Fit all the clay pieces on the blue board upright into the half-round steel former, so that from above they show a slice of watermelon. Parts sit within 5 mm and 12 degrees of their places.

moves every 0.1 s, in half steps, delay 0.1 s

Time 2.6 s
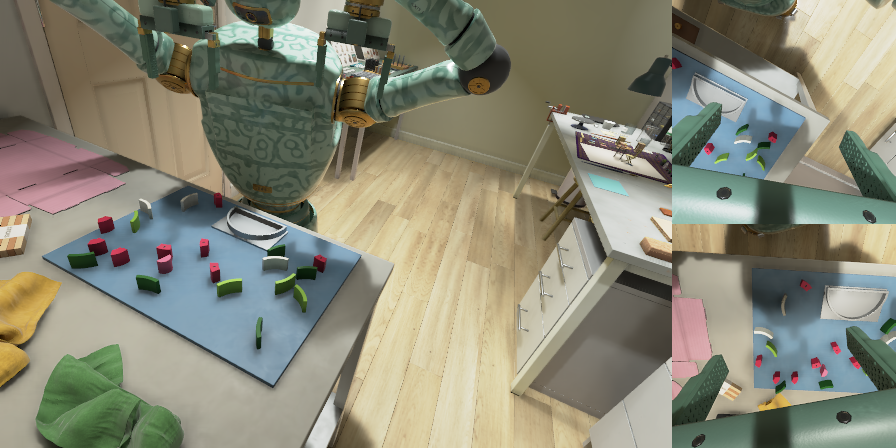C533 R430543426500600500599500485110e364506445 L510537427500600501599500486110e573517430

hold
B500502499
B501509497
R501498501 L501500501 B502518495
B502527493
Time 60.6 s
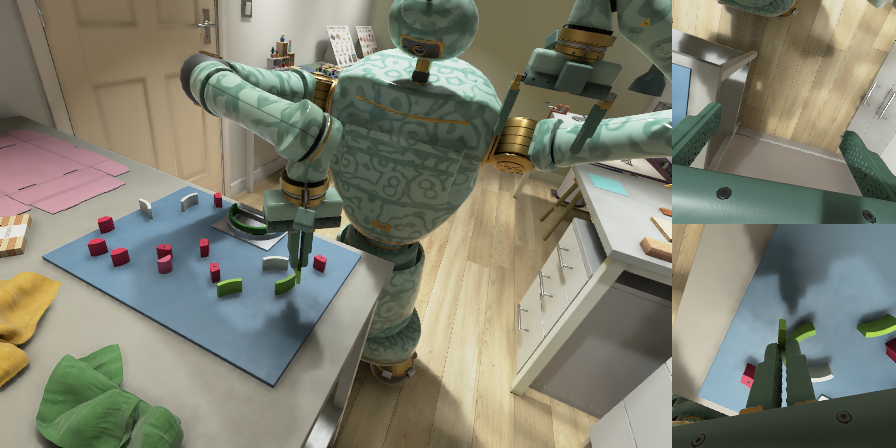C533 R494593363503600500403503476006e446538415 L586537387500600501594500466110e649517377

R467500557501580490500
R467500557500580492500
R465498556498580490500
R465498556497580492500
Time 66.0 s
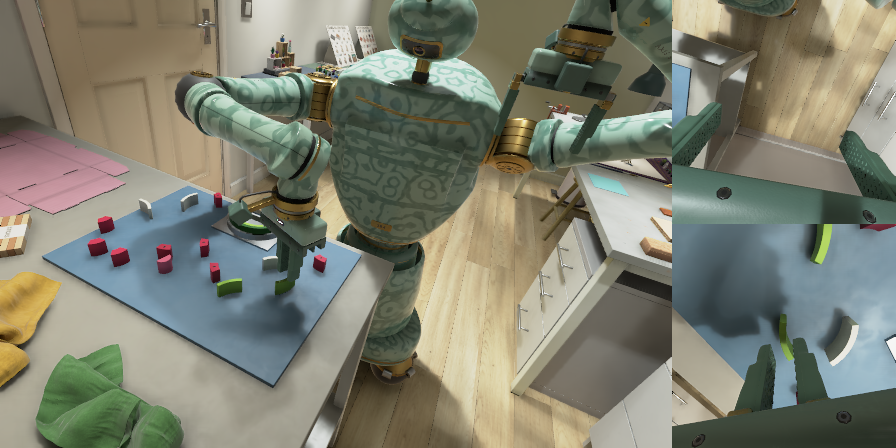C533 R491601363500600500431500573018e442547416 L586537387500600501594500466110e649517377

R500512500
hold
hold
R501498501500498500489
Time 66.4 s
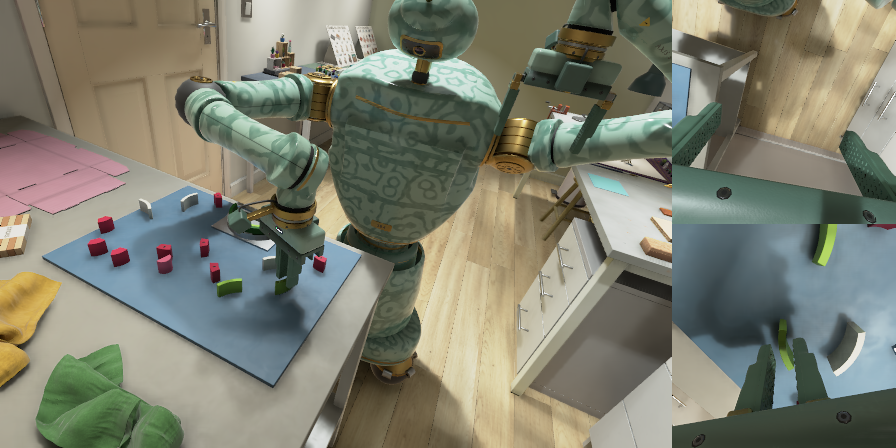C533 R491605363500600500431500573018e442549416 L586537387500600501594500466110e649517377

hold
hold
hold
hold
R501500501500500500497
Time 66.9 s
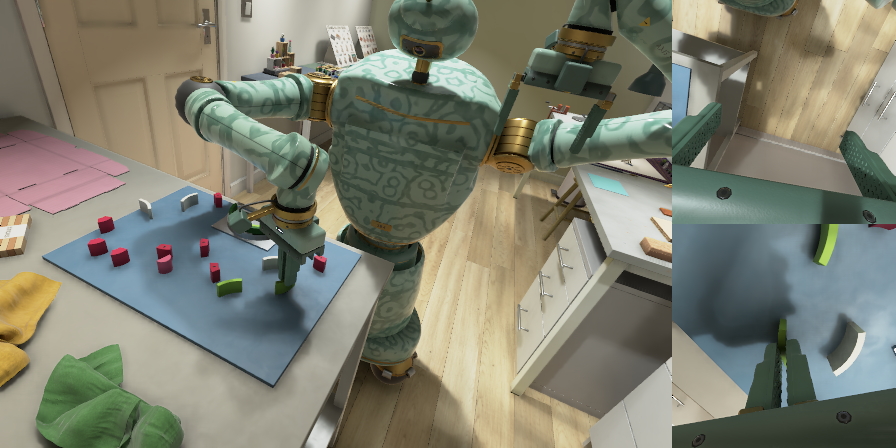C533 R491605363500600500431500572007e442549416 L586537387500600501594500466110e649517377

hold
hold
R499488501
R499474501500502500500
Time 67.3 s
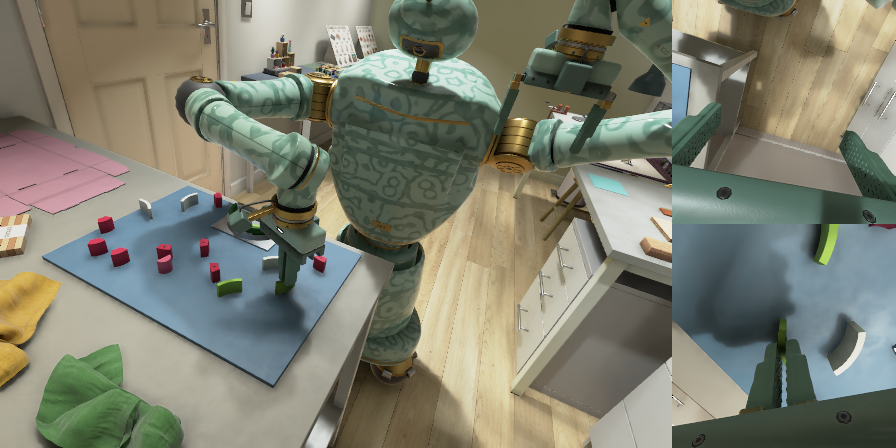C533 R491604363500600500431500572006e442549416 L586537387500600501594500466110e649517377

R497458506500506500500
R493450513499514499500
R482456530497532497500
R469466546493552496500
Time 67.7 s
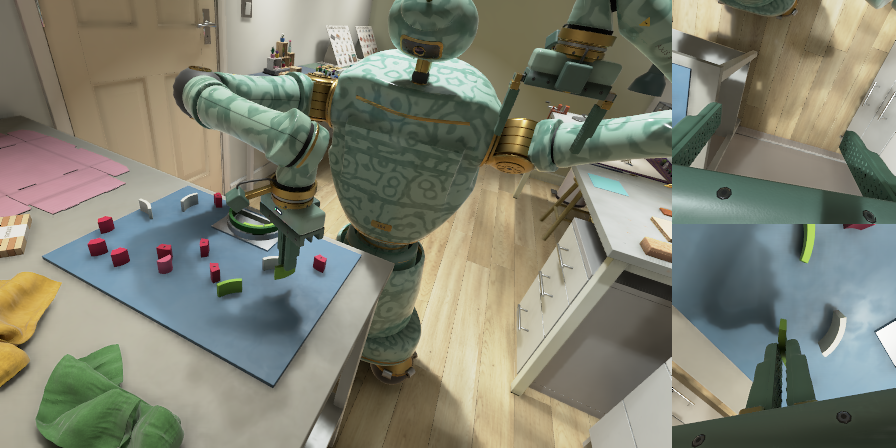C533 R490596365501600499437501578006e441545417 L587537387500600501594500466110e649517377

R461482557490566496500
R458494563490572496500
R457500564491574497500
R457500564491572497500
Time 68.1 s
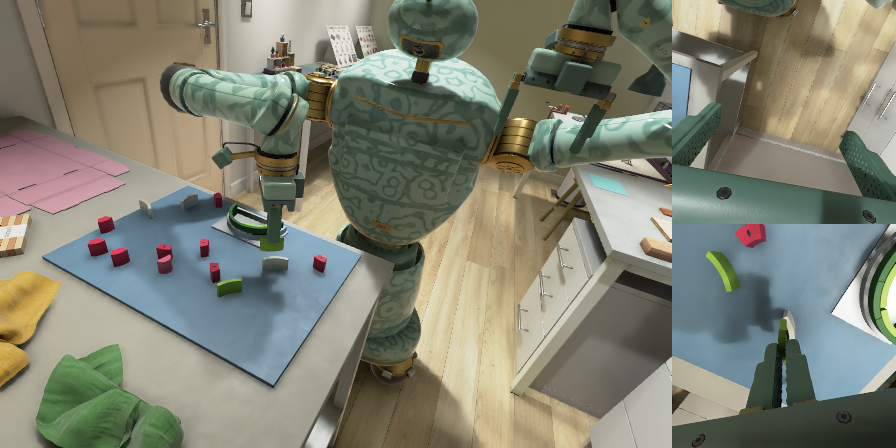C533 R481593378501600491481509598006e431547430 L586537387500600501594500466110e649517377

R455500563492572500500
R454500564490574502500
R453502566490574504500
R454504567492574506500
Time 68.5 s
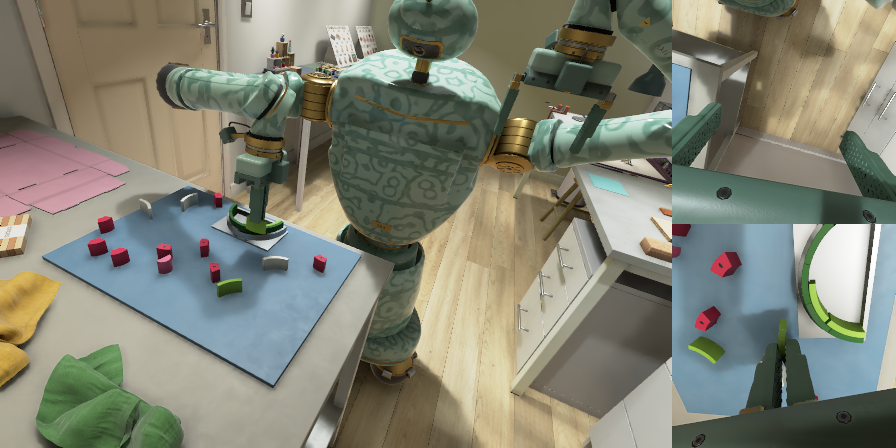C533 R472593391494599484535517592006e422550444 L586537387500600501594500466110e649517377

R455504563494570506500
R458504557494564506500
R472504540496544504500
R486502523499524504500
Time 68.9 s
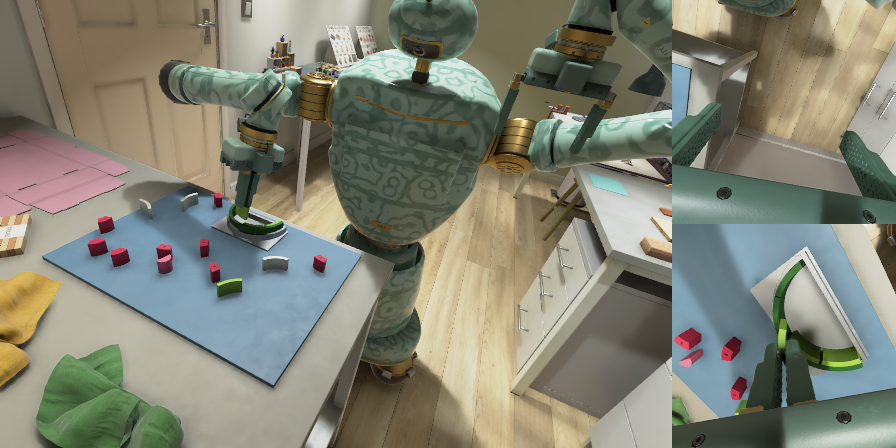C533 R463594404482597484574524563006e418551457 L586537387500600501594500466110e649517377

R494500511500510503500
R499500504
hold
hold
R500504500501500501500
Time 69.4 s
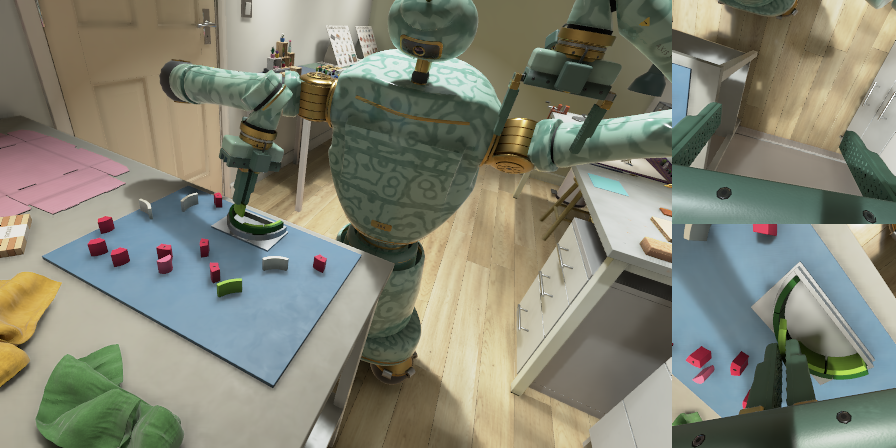C533 R461594406480597485578525558006e417551459 L586537387500600501594500466110e649517377

R499508501
R499514501501498501500
R500518500
R501522499500496500500
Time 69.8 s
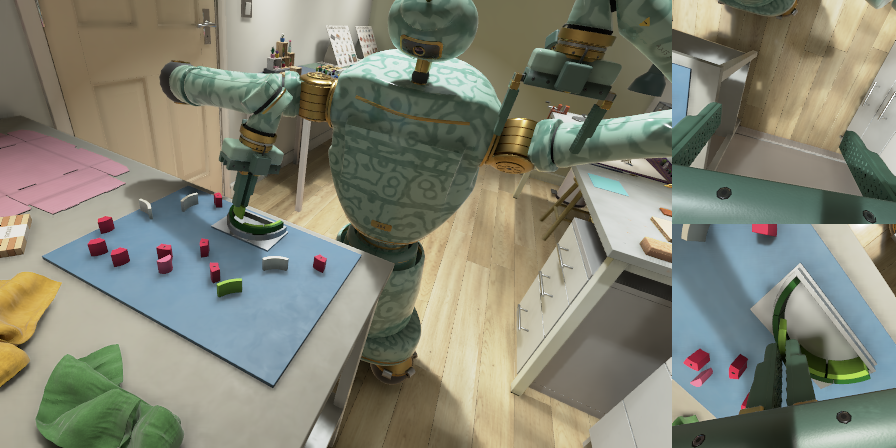C533 R461596406479597486577525558006e418552459 L586537387500600501594500466110e649517377

R503522497500490500500
R503520494499484501500
R503514494499482501500
R503510497500486500500
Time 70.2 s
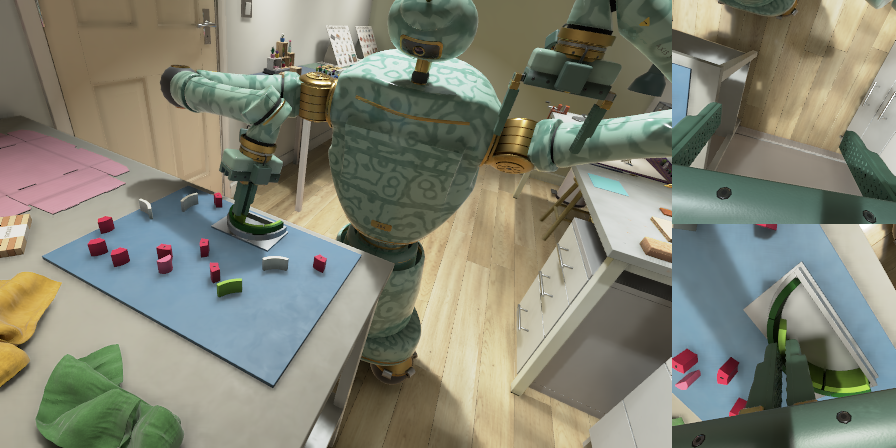C533 R461601405480597485573526564006e417555459 L586537387500600501594500466110e649517377

R501508499499492499500
hold
R501502501500500500517
hold
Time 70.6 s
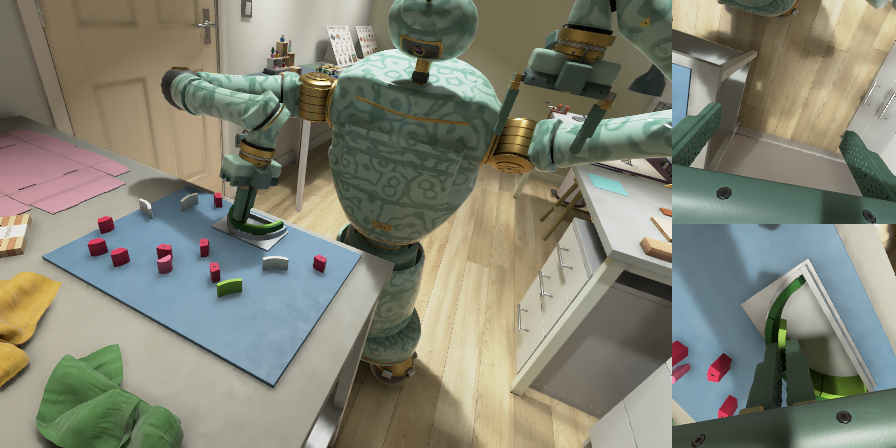C533 R462603405481597483568526568006e417556460 L586537387500600501594500466110e649517377

hold
hold
hold
hold
R500490500
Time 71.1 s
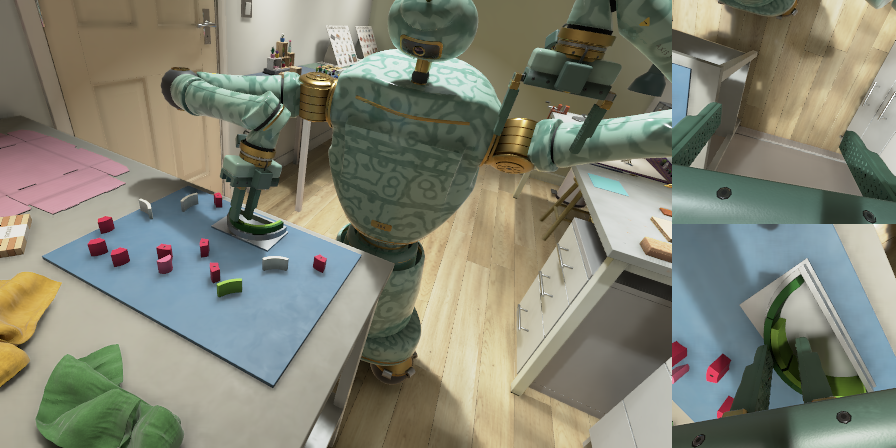C533 R462603405481597483568525568023e417556460 L586537387500600501594500466110e649517377

R501478499499498499495
R503468491500492497500
R503466477501484496500
R508474449506462494500e507482470
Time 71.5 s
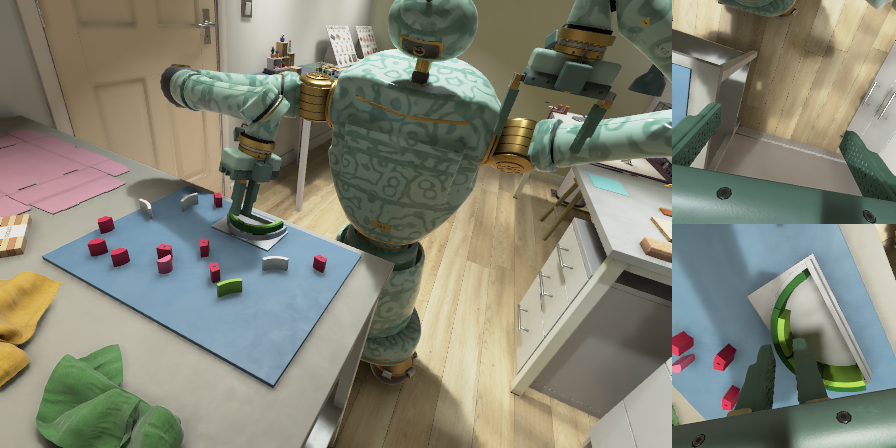C533 R462598403483597482566524571018e417554460 L586537387500600501594500466110e649517377

R512486422510442493500
R515494408514430494500
R515500402514424494500
R515504399514422497500
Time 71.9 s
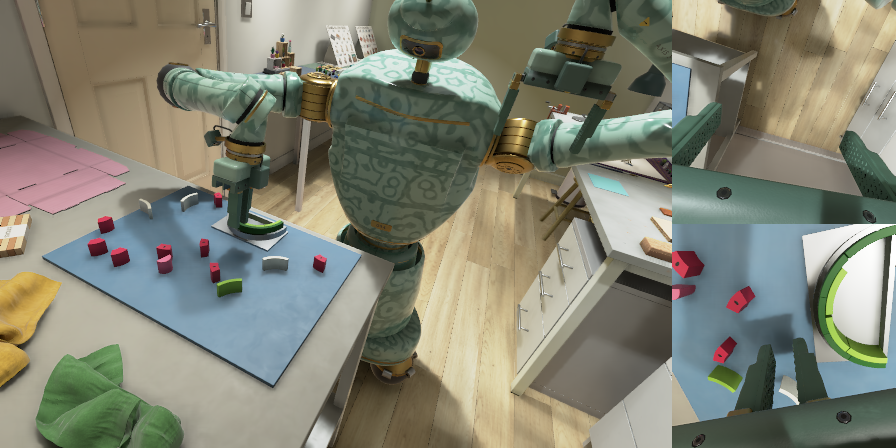C533 R465596386495599487530514594018e420551450 L586537387500600501594500466110e649517377

R515506402514424500500
R512506408513428501500
R509508416511434503500
R506506439509452503500
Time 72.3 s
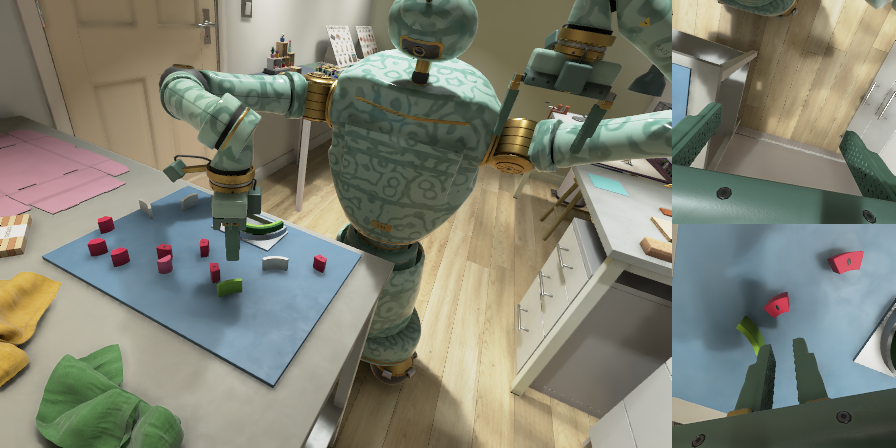C533 R467597366501600497476503597018e429548431 L586537387500600501594500466110e649517377

R504504467503472503500
R501502487
R500500497499498501500
hold
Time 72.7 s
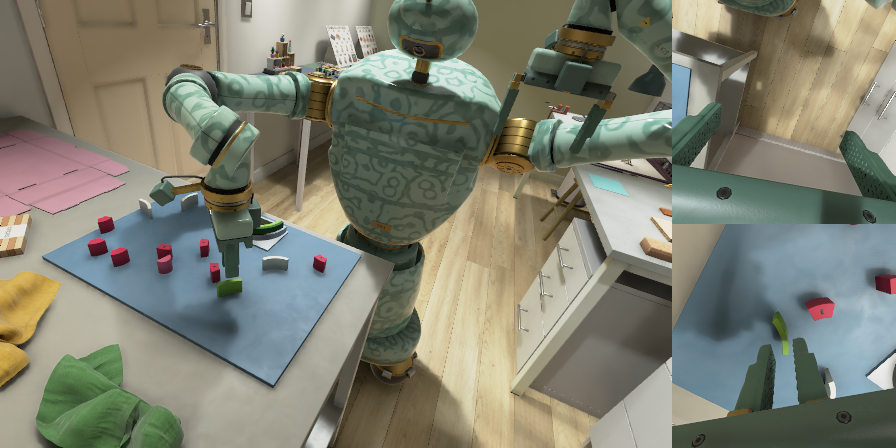C533 R468598359500600500458500591018e436546423 L586537387500600501594500466110e649517377

R499498501500500500500
hold
hold
R501512501
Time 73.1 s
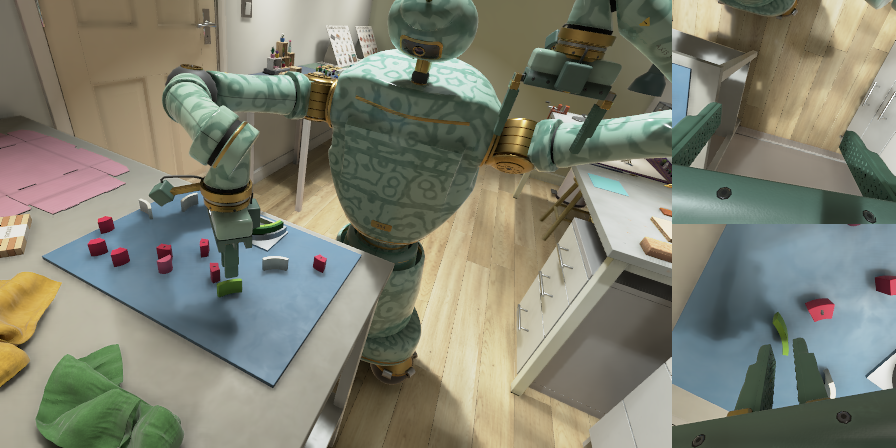C533 R468598359500600500458500591018e436546423 L586537387500600501594500466110e649517377

R501522501
R501526501
R501524501
R501518501
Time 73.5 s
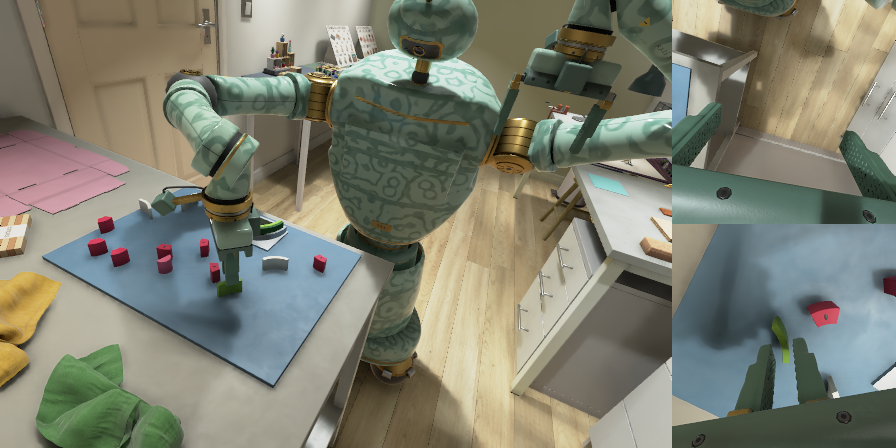C533 R468602359500600500458500591018e436548423 L586537387500600501594500466110e649517377

R500510500
R499504501
hold
R501500501500500500489
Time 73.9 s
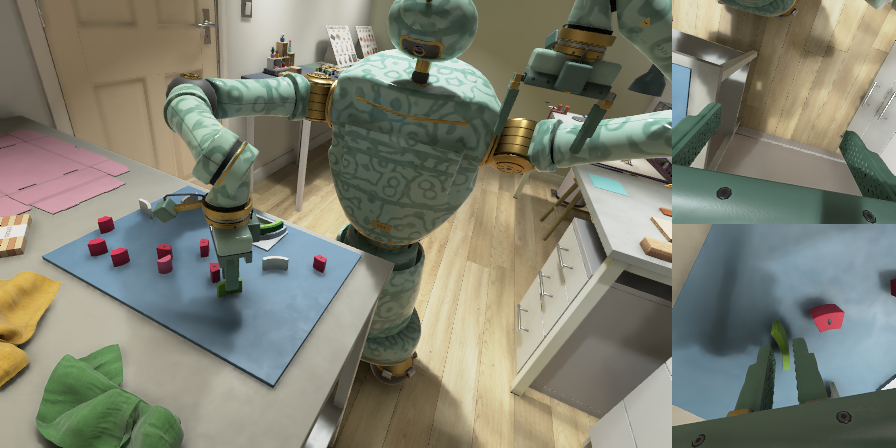C533 R468605359500600500458500591018e436550423 L586537387500600501594500466110e649517377

hold
hold
hold
R500500500500500500497
hold
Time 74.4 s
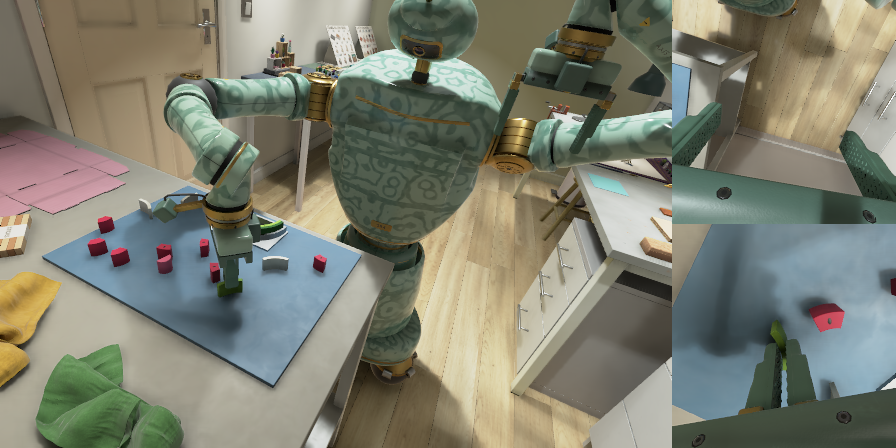C533 R468605359500600500458500591006e436550423 L586537387500600501594500466110e649517377

hold
R500488503
R499474504
R499458510500496500500
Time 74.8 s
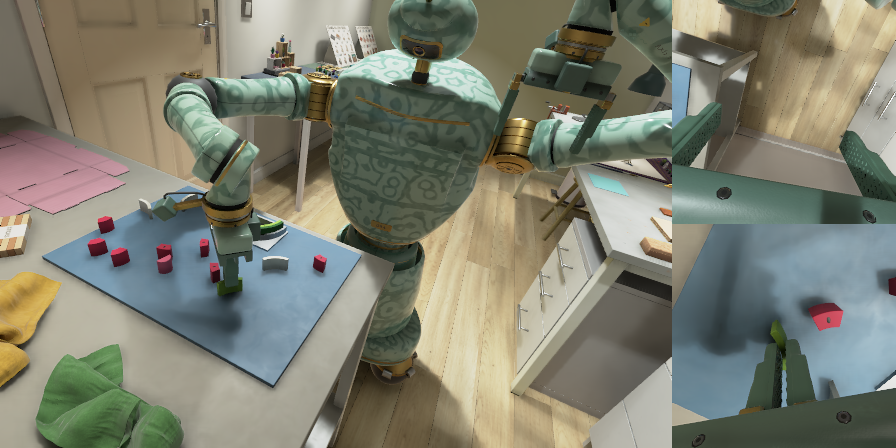C533 R468602359500600501458499591006e435548423 L586537387500600501594500466110e649517377

R497450523501488501500
R494456558506472503500
R487466593509458506500
R481482616510446507500
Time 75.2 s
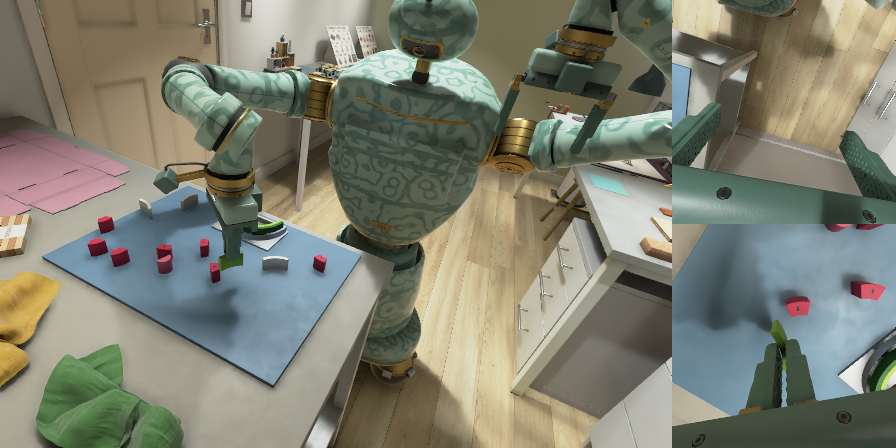C533 R466593371497600503442496581006e431542430 L586537387500600501594500466110e649517377

R480494626510440510500
R479500630510438510500
R479502628510440510500
R481504622509442511500
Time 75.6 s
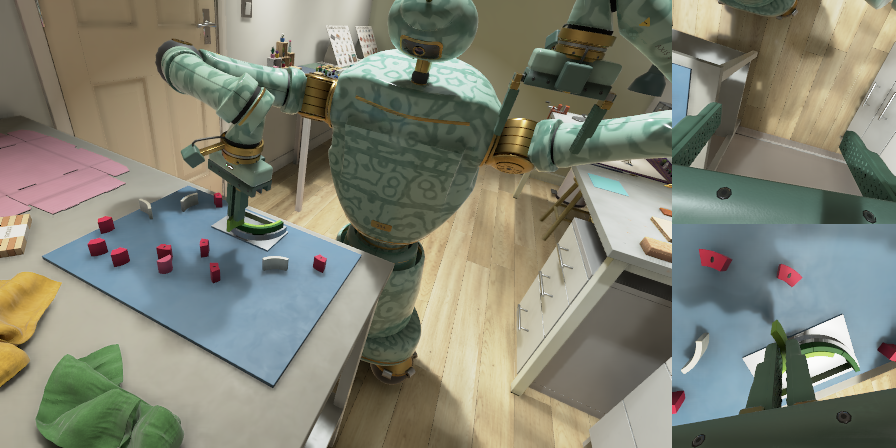C533 R462593394489599506416488552006e423539444 L586537387500600501594500466110e649517377

R483506609506448511500
R488504578504462507500
R493502544504478504500
R499502518
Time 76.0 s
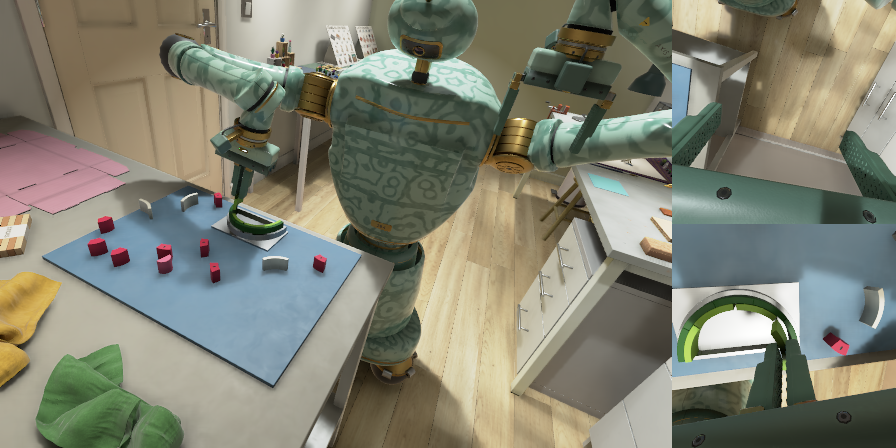C533 R459594414481598504404481521006e418539461 L586537387500600501594500466110e649517377

R500500506
hold
hold
R500504500
R500510500499500501500
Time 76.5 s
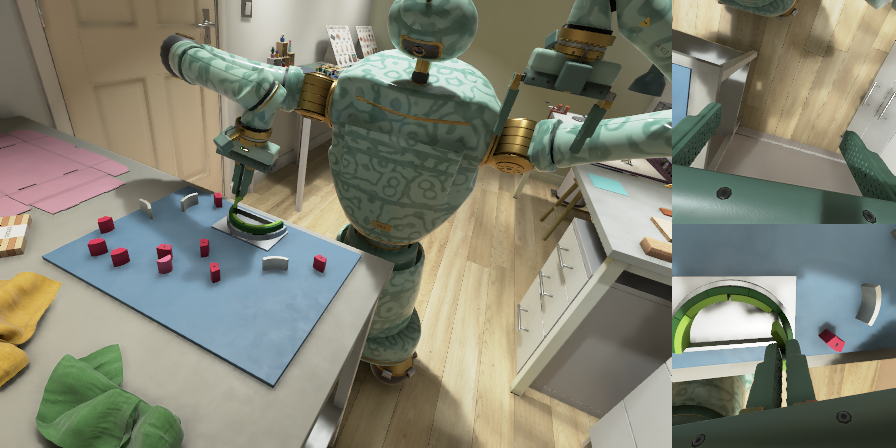C533 R459594415481598505404480519006e418539463 L586537387500600501594500466110e649517377

R500514500
R500516500500496500500
R497514494500484500500
R496510490500472500500
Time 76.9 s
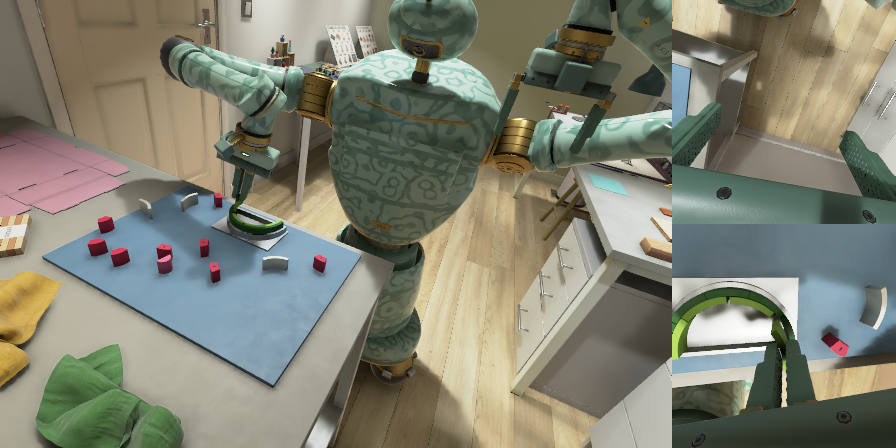C533 R459597415480598504404480519006e418540462 L586537387500600501594500466110e649517377

R499512493500480500500
R499516499
R500516500
R500514500
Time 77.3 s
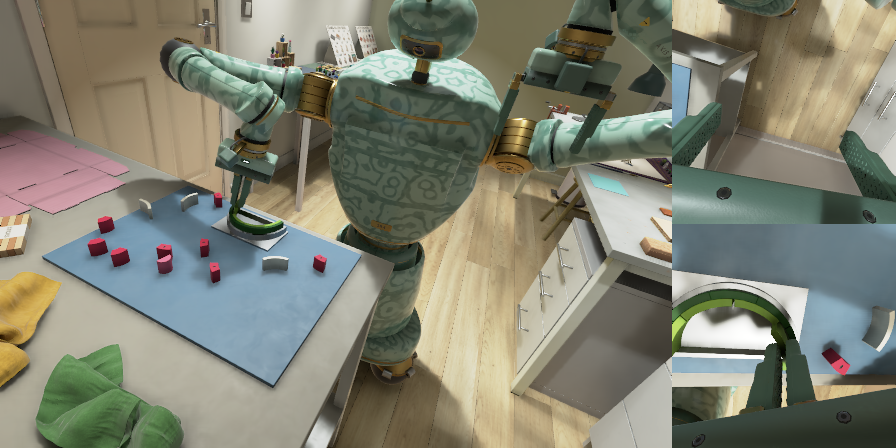C533 R458600414480598502402480506006e418541462 L586537387500600501594500466110e649517377

R501510501
R501506501499498501515
hold
R500500500500500500500
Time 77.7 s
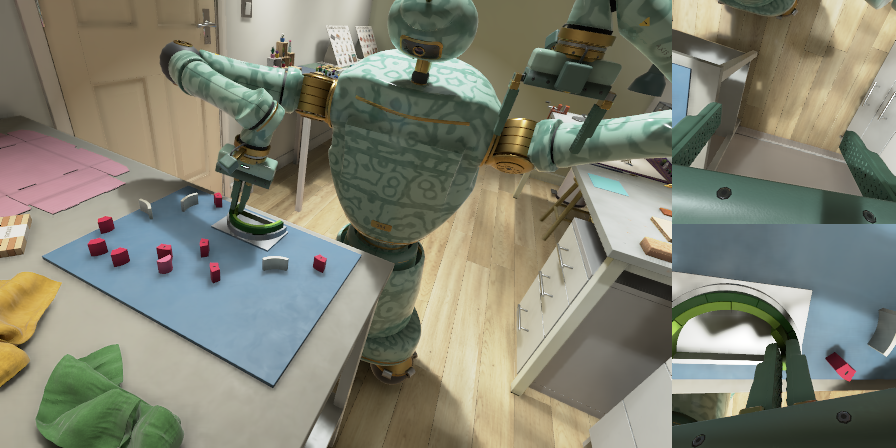C533 R458603414479598501402479505015e418543462 L586537387500600501594500466110e649517377

hold
hold
hold
hold
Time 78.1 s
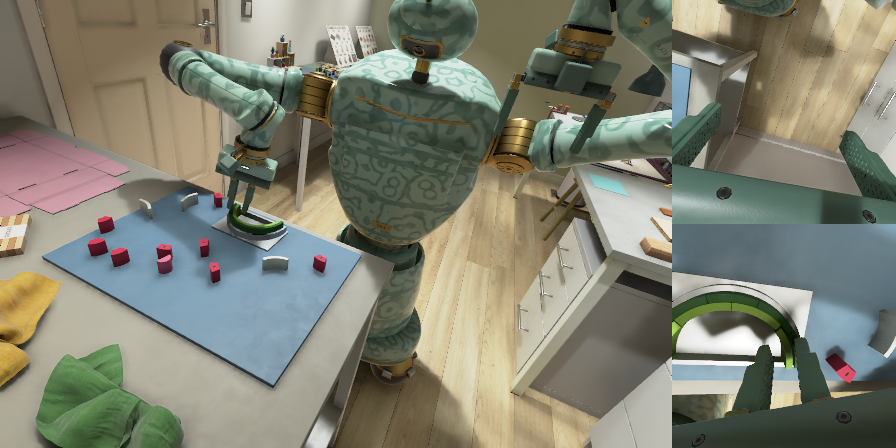C533 R458603413479598501402479505021e418543462 L586537387500600501594500466110e649517377

hold
hold
R500490503
R501480501500502500497
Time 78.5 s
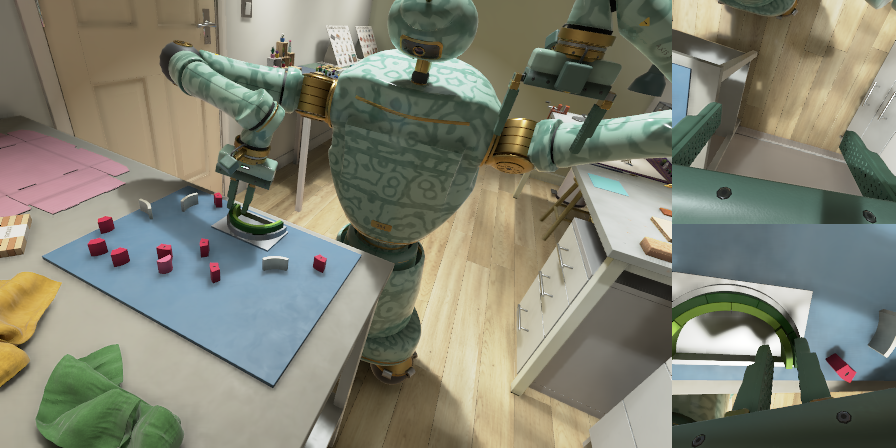C533 R458603413479598501402479505021e418543462 L586537387500600501594500466110e649517377

R504470496500506497500
R511468489500514497500
R522476471500534494500e511482460
R535486453499554493500
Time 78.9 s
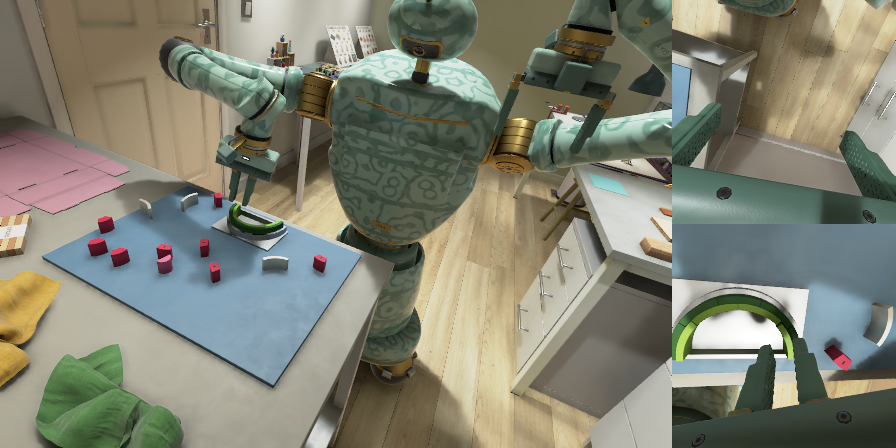C533 R460597412481598503403481514018e418540461 L586537387500600501594500466110e649517377

R545494443497564492500
R547500440496568490500
R547500437493570490500
R547500437491570492500
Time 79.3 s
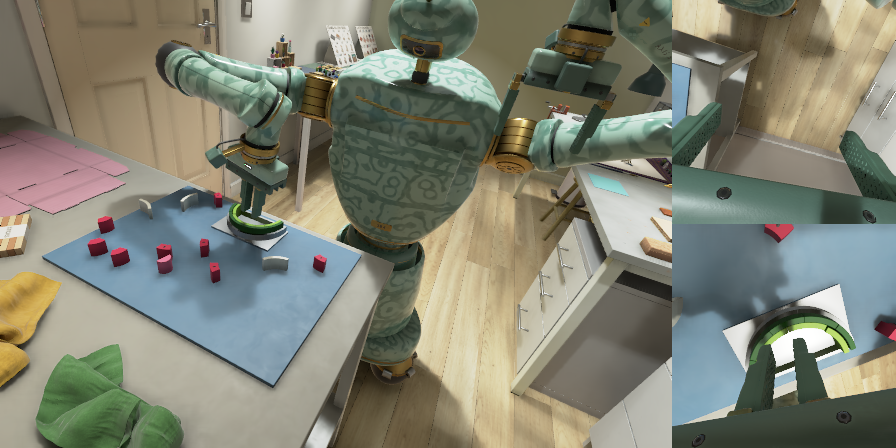C533 R469596399490599508420487558018e422540446 L586537387500600501594500466110e649517377

R546502436490570493500
R546506436490568493500
R543508439490564496500
R539508443491560497500
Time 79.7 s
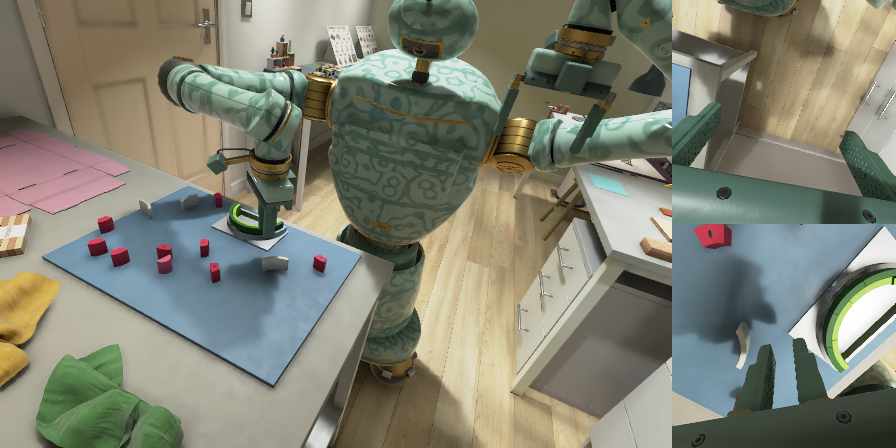C533 R479597385498600505459495591018e428545434 L586537387500600501594500466110e649517377

R528504460491544497500
R515502479493524499500
R504502493497510500500
R501500499
